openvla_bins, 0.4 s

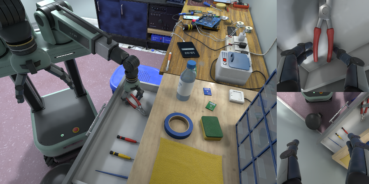R -282 -4 547, -1 69 72, 89 -33 32, 126, tips 0 -75 146, 12 74 147, -12 74 147. L -32 42 973, 0 69 72, -82 41 -39, 54, tips 0 36 146, 12 -35 147, -12 -35 147. Camera 1402, 0 -69 -72

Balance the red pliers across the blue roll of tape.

128 128 128 128 128 128 255 128 128 128 128 128 128 128 128 128 128 128 128 128 128 128 65 128 105 120 128 146 123 128 146 123
